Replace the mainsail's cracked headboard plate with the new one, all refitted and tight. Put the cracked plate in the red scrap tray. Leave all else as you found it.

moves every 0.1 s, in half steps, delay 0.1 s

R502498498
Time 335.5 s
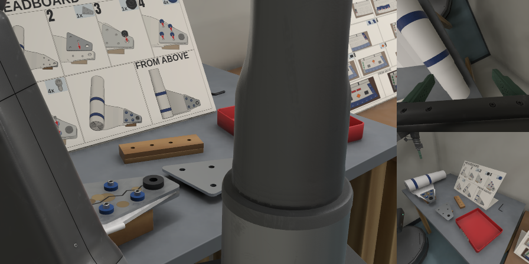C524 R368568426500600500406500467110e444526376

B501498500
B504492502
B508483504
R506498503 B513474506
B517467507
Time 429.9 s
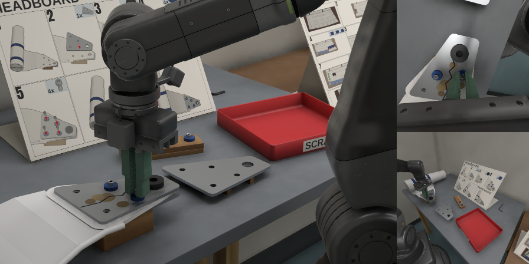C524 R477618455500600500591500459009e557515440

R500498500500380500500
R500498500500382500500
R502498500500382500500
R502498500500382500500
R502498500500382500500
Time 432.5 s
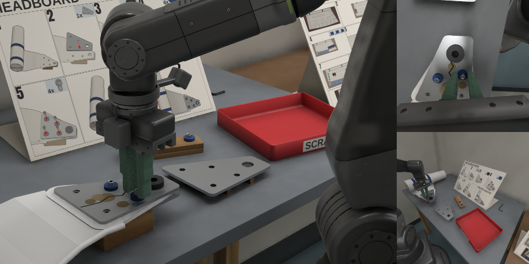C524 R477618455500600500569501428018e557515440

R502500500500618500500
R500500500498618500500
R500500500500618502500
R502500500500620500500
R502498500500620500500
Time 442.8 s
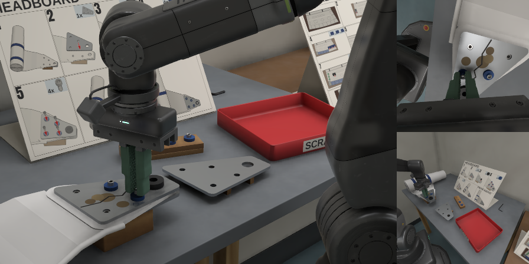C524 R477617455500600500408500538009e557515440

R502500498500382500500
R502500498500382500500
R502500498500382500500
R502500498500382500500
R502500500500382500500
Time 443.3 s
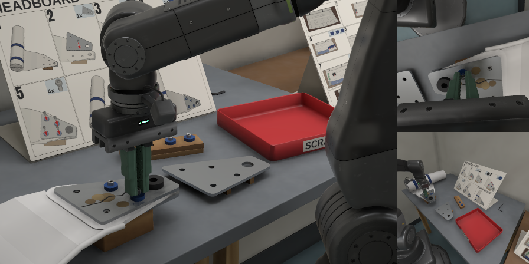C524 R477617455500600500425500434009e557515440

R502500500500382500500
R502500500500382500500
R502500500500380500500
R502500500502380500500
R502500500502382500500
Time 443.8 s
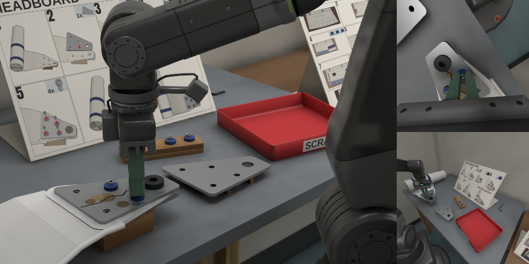C524 R477617455499600500526500403009e558515440

R502500500500382500500
R502500500500382498500
R502500500502382500500
R502500500500382500500
R502500500500382500500
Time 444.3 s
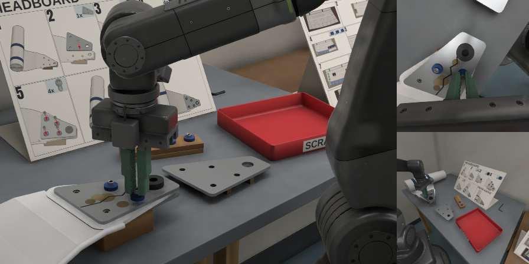C524 R477617455499600500598501481009e558515440

R502500500500382500500
R502500500500380500500
R502500500500380500500
R502500500500382500500
R500500500500410500500
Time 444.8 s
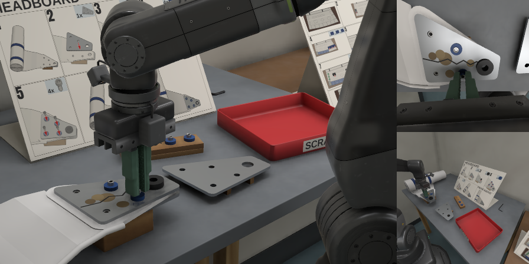C524 R477617455500600500560500580009e558515440

R500500500500456500500
hold
hold
R500500500500500500519
hold
hold
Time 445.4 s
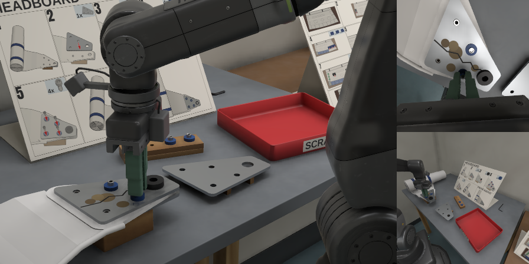C524 R477617455500600500523500597009e557515440

hold
hold
hold
R502500502500508500500
R502500502500548500500
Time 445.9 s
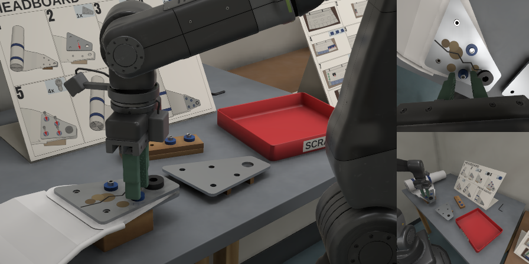C524 R477617455500600500524500597028e557515440

R502500500500592500500
R500500500500614500500
R500500500500618500500
R500498500500618500500
R502498500500618500500
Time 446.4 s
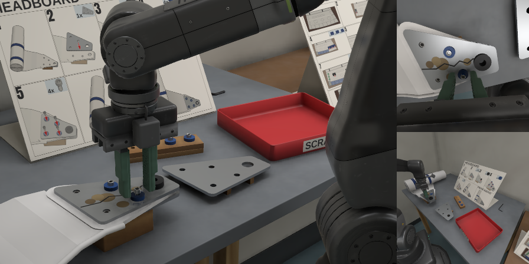C524 R477617455500600500591500542028e557515440

R502500502500618500500
R502500502500618500500
R500500500500618500500
R500500500500618500500
R500504500500618500500
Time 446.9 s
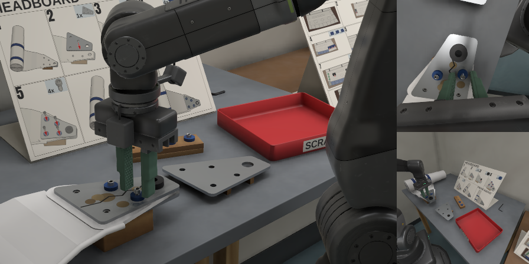C524 R477617455500600500578500437028e558515440

R502508500500618500500
R502512500500618500500
R500512500500610500500
R500506500498568500500
R500500502498524500500
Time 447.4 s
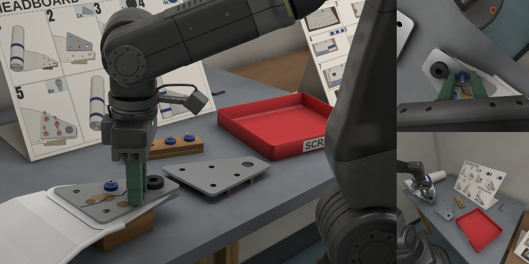C524 R477620455500600501485501401028e556515440

hold
R502500500
R502500500500500500472
hold
hold
hold
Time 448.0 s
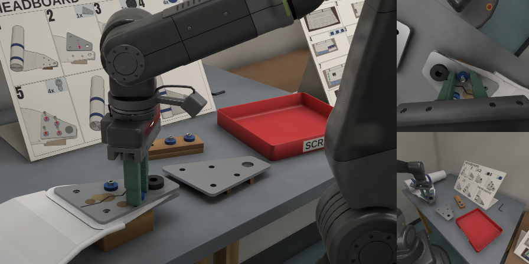C524 R477619455500600500481500402022e556515440

hold
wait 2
R500494500
R500490500500492500500
R502492500500450502500
R502496500500406502500
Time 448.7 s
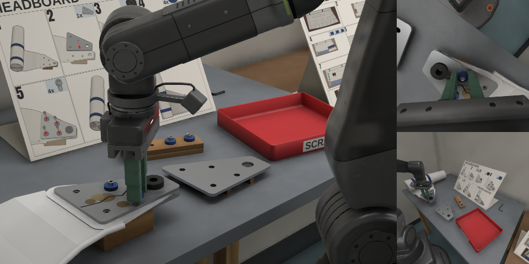C524 R477619455500600500488500401020e556515440

R502496500502386500500
R502496500502384500500
R502496500500382500500
R500496500500382500500
R500496500500382500500
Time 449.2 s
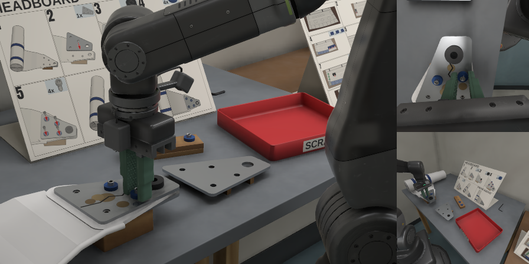C524 R477619455500600500581500441020e557515440

R500496500500382500500
R500496500500382502500
R500496500500382502500
R502496502500382500500
R502496502500382500500
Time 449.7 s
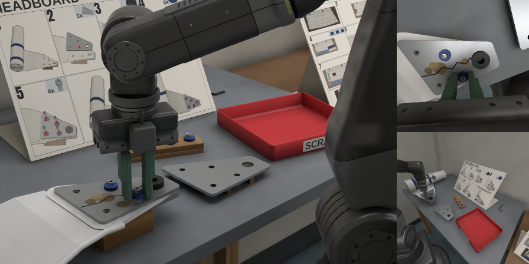C524 R477618455500600500589500546020e557515440

R502498500500382500500
R500498500500392500500
R500484502500434500500
R501470508500486500500
R503470533500534500500
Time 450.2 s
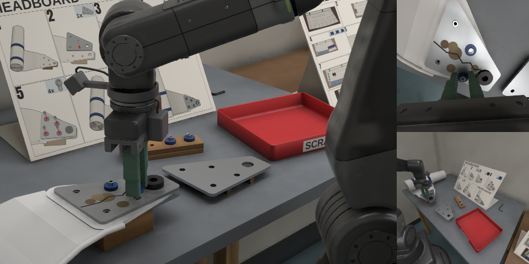C524 R477616455500600500525500597020e557515440

R504480559500566500500
R503490577500586500500
R504496587500596500500
R505500590502602500500
R505502590502602498500
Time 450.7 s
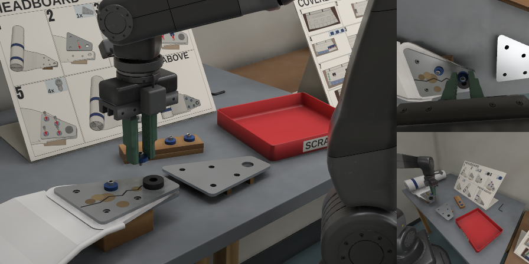C524 R477612473499600499582501558020e555515440

R505502590502602498500
R503502591500602500500
R503502589500602500500
R505502590502602498500
R505502590502602498500
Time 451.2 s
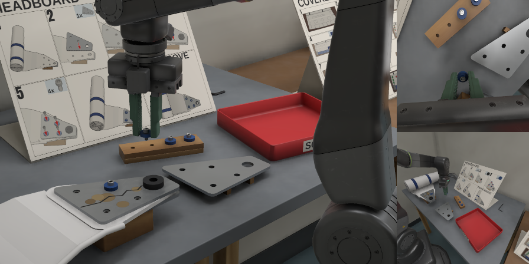C524 R478612497499600499594500466020e546516445

R506504588500602500500
R504512583500596500500
R504522573500584498500
R502532545502552498500
R502534516502520500500
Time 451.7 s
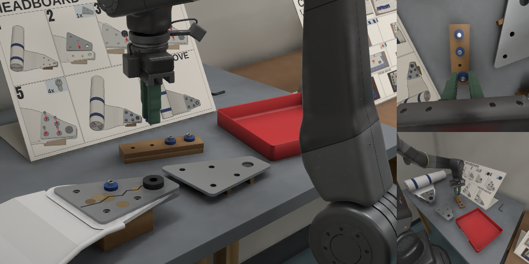C524 R478616519500600499536499407020e535519456

R502522500
hold
hold
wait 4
R503498496
hold
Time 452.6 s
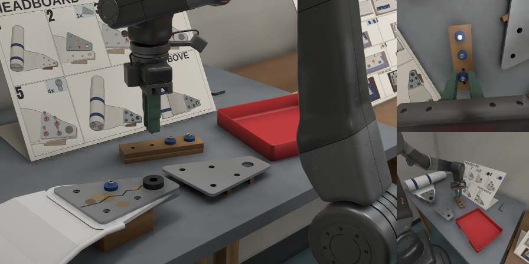C524 R478620520500600500532500405020e533520458

hold
R500500500
R500502500
R500514500
R500528500
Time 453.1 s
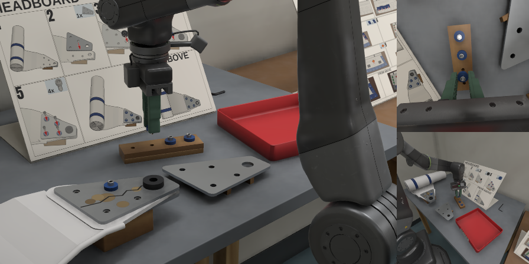C524 R478621520500600500532500405020e533519458

R498530500
R500522498
R502516498
R502514498
R500508500
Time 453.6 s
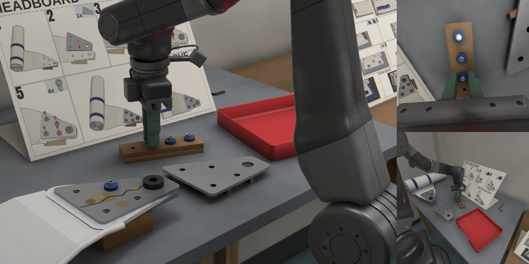C524 R478627520500600500532500405020e530521460

hold
hold
hold
R502498498500500500510
hold
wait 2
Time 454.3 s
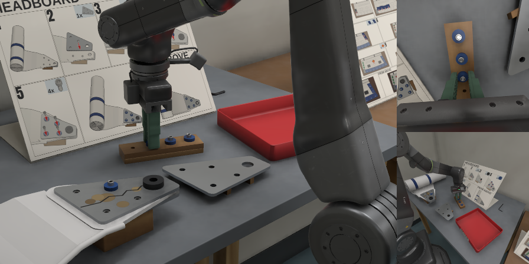C524 R478628520500600500532500405029e529521460

hold
hold
R500488500
R502466500
R501444492500512500500
R497430477500534500500
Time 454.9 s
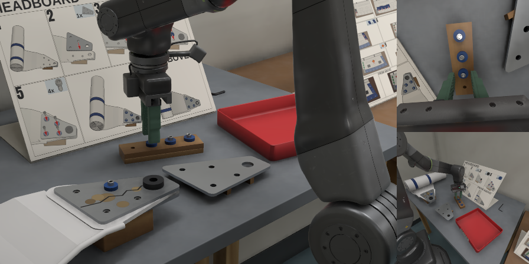C524 R478623520500600500531500405030e531520459

R494436461500560500500
R491456448500584500500
R488476440500598500500
R487488437498602500500
R489492438498602500500
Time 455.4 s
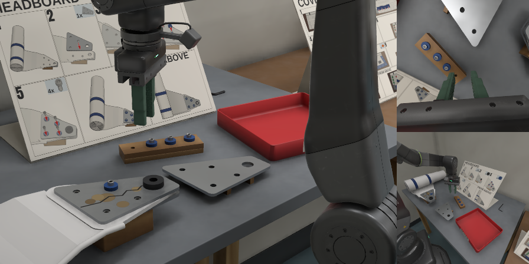C524 R476611507500600501463500407030e539517450

R488494440500604500500
R488494440500604502500
R488494440500602502500
R489494438498602500500
R487494437498602500500
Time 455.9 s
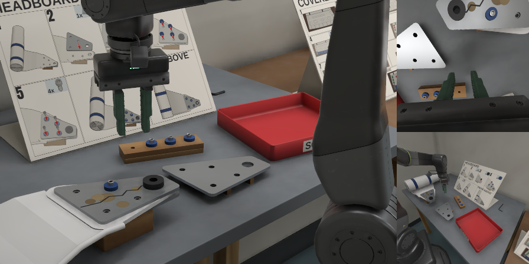C524 R472610491500600501403500477030e544516445

R488494440498602502500
R488494440500602502500
R488496440500602500500
R486496439498602500500
R488498442498600502500
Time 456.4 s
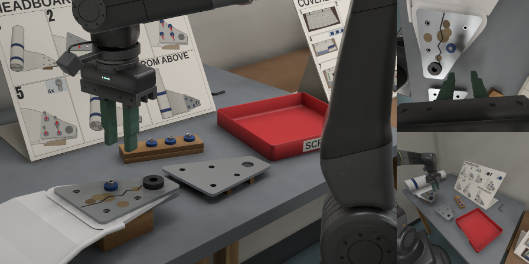C524 R469608474500600500425500567030e548516441

R490502444500596502500
R492510456500576500500
R496522473498544500500
R499524490498520500500
R500512498
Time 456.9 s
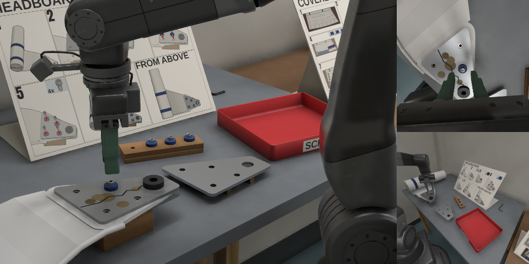C524 R467612462500600500482500598030e549516440

hold
hold
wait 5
R500514502502500502488
R500526502
R500526502
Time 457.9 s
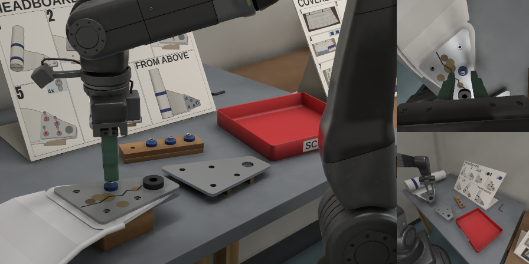C524 R467615463499600500483500599028e548516440

R500518502
R502510500
hold
hold
hold
R500500502500500500482
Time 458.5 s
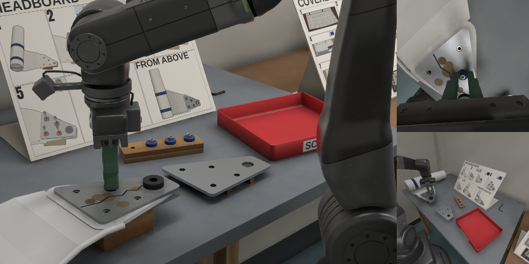C524 R467618463499600500483499599018e546516440

hold
hold
R502498500
hold
hold
R502498502500474500500
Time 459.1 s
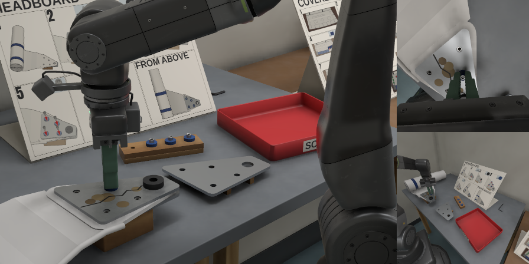C524 R466618462499600500483500599008e545516440

R502498502500428500500
R502498502500394500500
R502498502500382500500
R502498502500380500500
R502498502502380500500
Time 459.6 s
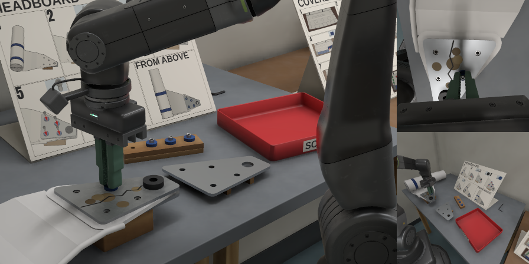C524 R466618462500600500418500557008e545516440

R502498502502380500500
R502498502500380500500
R502498502500380500500
R502498502500380500500
R502498502502380500500
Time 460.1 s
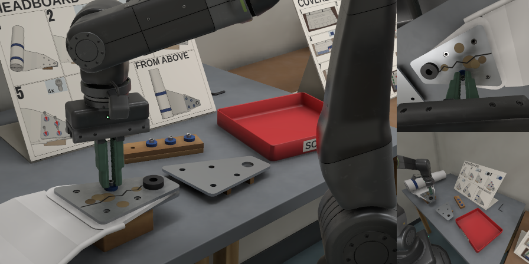C524 R466618462500600499413499451008e545516440

R502498502502380500500
R502498502500380500500
R502498502500382500500
R502498502500382500500
R502498502502380500500
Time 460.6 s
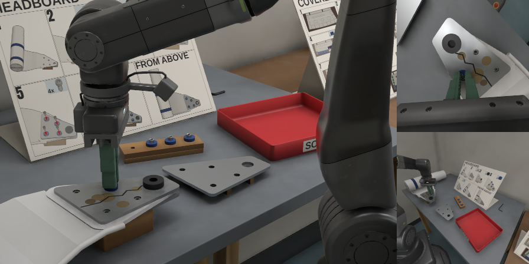C524 R466618462500600499506499400008e545516440

R502498502502380500500
R502498502500382500500
R502498502500382500500
R502498502500382500500
R502498502502380500500
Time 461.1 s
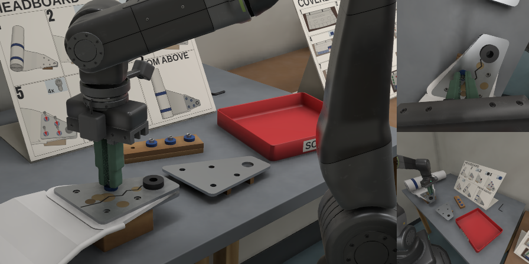C524 R466618462501600500592499462008e545516440

R502498502502380502500
R502498502500382502500
R502498502500382500500
R502498502500382500500
R502498502502382500500
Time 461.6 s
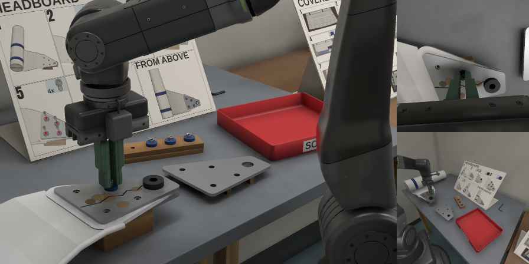C524 R466618462500600500575500566008e545516440

R502498502502408500500
R502498502500454500500
hold
hold
hold
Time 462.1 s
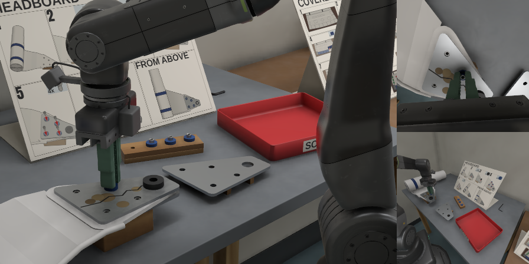C524 R466618462500600500531500595008e545516440

R502498502500502500510
hold
hold
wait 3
R502500500500526500500
R502500500500574500500
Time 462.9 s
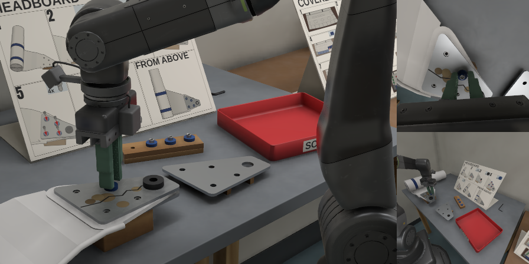C524 R466618463500600500531500595018e545516440

R502500500500608500500
R500500500500618500500
R500500500500618500500
R502500500500618500500
R502498500500618500500
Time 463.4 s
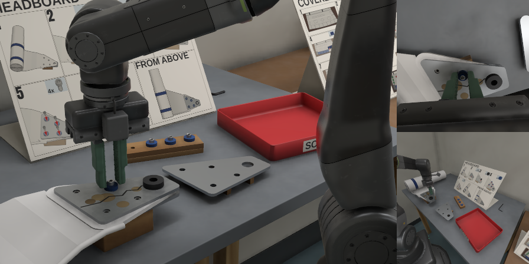C524 R466618463500600500594500533018e545516440

R502498500500618500500
R500500500500620500500
R502500500500620500500
R502500500500618500500
R502498500500618500500
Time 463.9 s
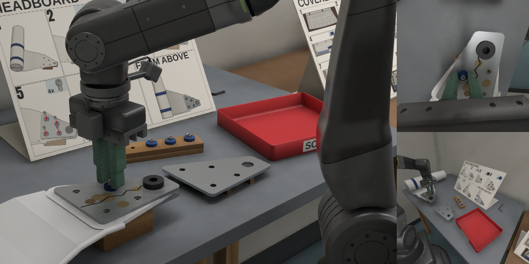C524 R466618463500600500571500430018e545516440

R500498500498618500500
R500500500498618500500
R502500500500620500500
R502500500500620500500
R502498500500618500500
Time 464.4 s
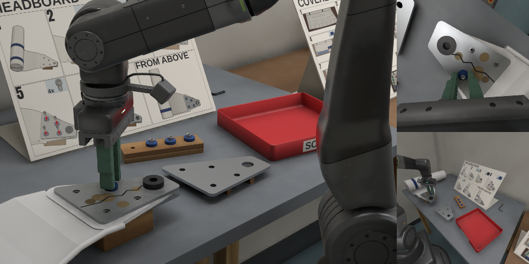C524 R466618463500600500468500405018e545516440

R502500500500618500500
R500500500500618500500
R500498500500618500500
R500498502500620502500
R502500502500620502500
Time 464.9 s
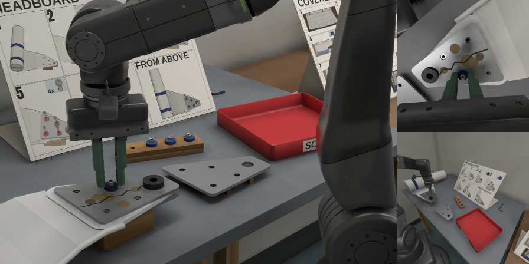C524 R466618463500600500401500486018e545516440

R502500500500618500500
R502500500500618500500
R502498500500618500500
R502498500500618500500
R500500500500592500500
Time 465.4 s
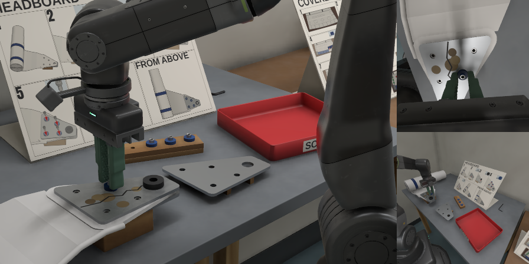C524 R467618463500600500444500583018e545516440

R500500500500546502500
hold
R502498500500500500500
hold
hold
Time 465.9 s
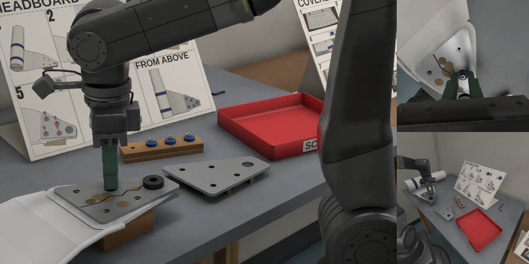C524 R466618463499600500484500599018e546516440

R502500502500500500482
hold
R502500500
hold
hold
hold
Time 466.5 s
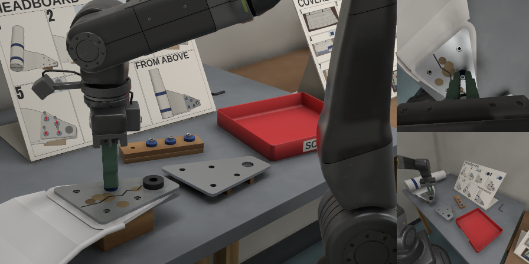C524 R466618463500600500483500599009e545516440

R502500502500472500500
R500500502500426500500
R500500502500394500500
R500500502500382500500
R502500500500380500500
